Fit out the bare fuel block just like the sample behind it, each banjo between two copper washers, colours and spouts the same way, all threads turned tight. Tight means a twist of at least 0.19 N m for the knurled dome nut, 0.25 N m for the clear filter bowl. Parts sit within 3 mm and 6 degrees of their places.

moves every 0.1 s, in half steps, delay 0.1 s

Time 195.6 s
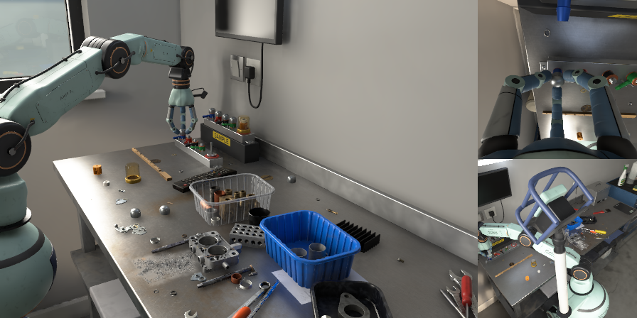C520 R451610624500600500519500402024t500480646i517510647m482509647e413537547

R500502500500380500500i502501500m499501500
R500500500498382500500t500499500
R500500500498382498500t500499500
R500500500500384498500m499501500
R500500500500382500500
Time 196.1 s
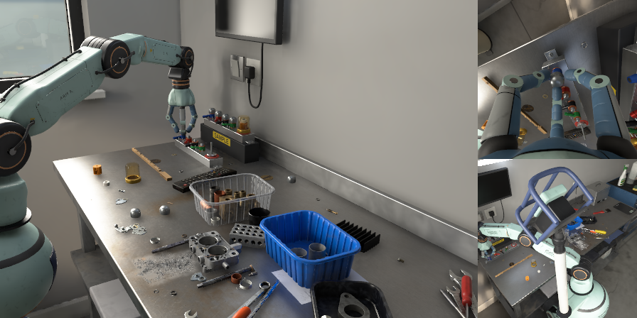C520 R451610624500600500597500476027t500478646i519511647m481510646e413537547

R500500500500380500500
R500500500500382500500
R500500500500382498500
R500500500498384498500
R500500500498382498500
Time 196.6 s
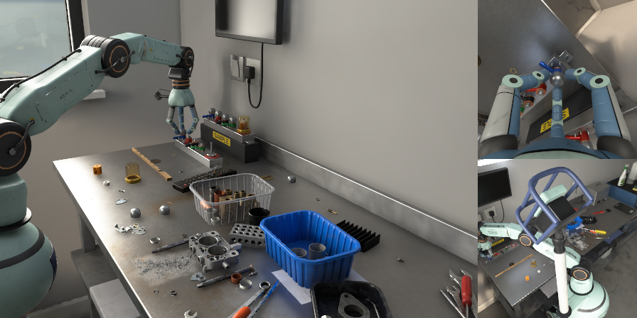C520 R451610624500600500564499576028t500478646i519511647m480511646e413536546

R500500500500380500500
R500500500500382500500
R500500500498380498500
R500500500498384498500
R500500500500384500500
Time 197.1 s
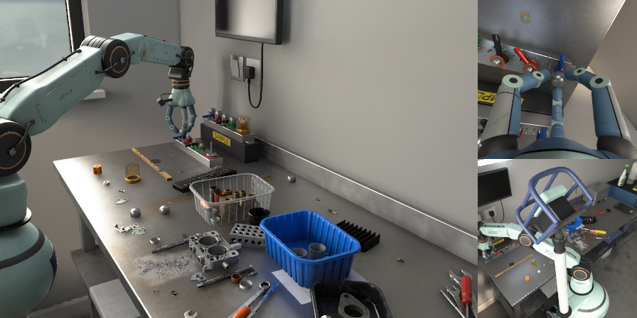C520 R451610624500600500459500591028t500478646i519511647m480511646e413537547

R500500500500380500500
R500500500500382498500
R500500500500382498500
R500500500498380498500
R500500500498384498500
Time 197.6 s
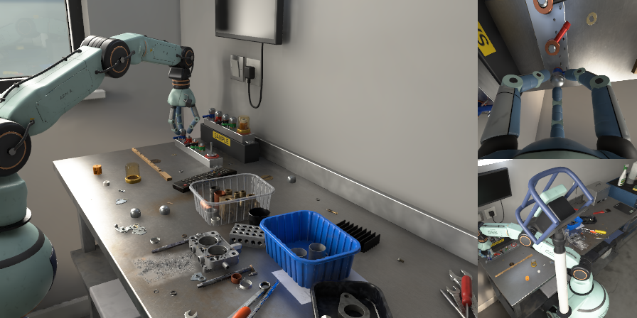C520 R451610624500600500400500502028t500478646i519511647m480511646e413537547

R500500500500384500500
R500500500500392500500t500504500i496498500m504498500
R500500500500432500500
R500500500500486500500i496498500m504498500
R500500500500544500500t500504500i496497500m504498500
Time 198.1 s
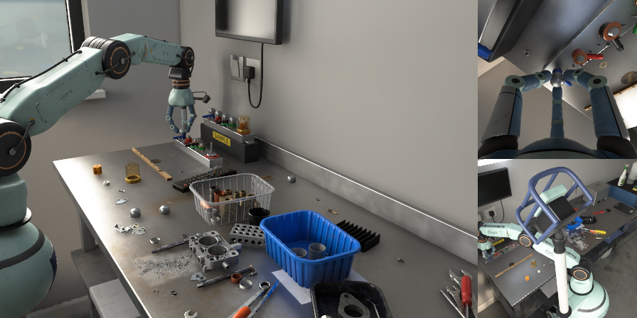C520 R451610624500600500432499426022t500481646i517510647m483510647e413537547

R500500500500592500500t500499500i498499500m501500500
R500500500502612500500t500503498i495497497m505497497
R500500500502616500500t500507496i489495494m510493494
R500500500500614502500t500511495i485494492m513490492
R500500500500614502500
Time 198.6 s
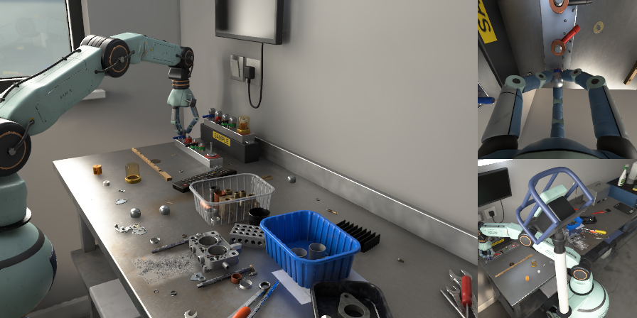C520 R451610624500600500400500507019t500483645i516507646m485510646e413536546

R500498500500614500500t500509496
R500498500500614500500
R500498500500614502500i486496493
R502500500502614502500t500508497i485496493
R502500500502614502500
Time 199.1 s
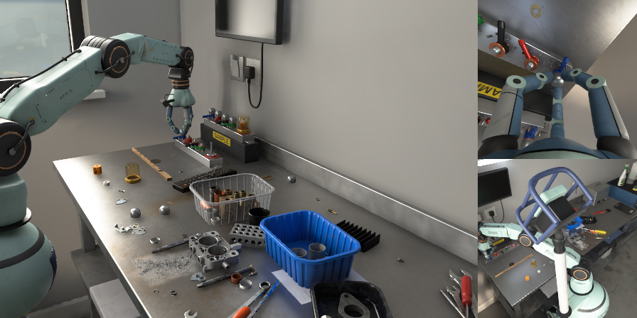C520 R451610624500600500459500591018t500483645i515507646m485509646e413537547

R502498500500614500500
R502500500500616500500
R502500500500614502500
R502500500502616502500
R502500500500616500500i485497493m512491493
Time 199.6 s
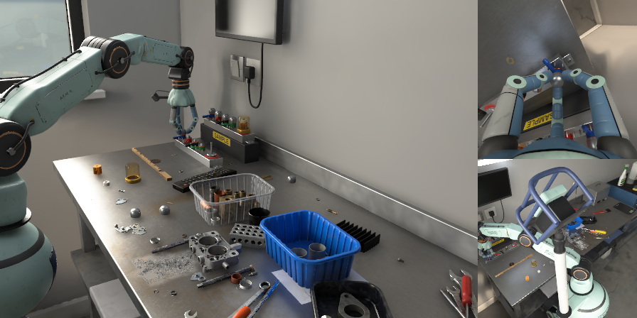C520 R451610624500600500562500578018t500483646i515507646m485509646e413537547

R502500498500612500500
R502500498500612500500
R502500498500594500500
R502500498500574500500
R502500498502564500500
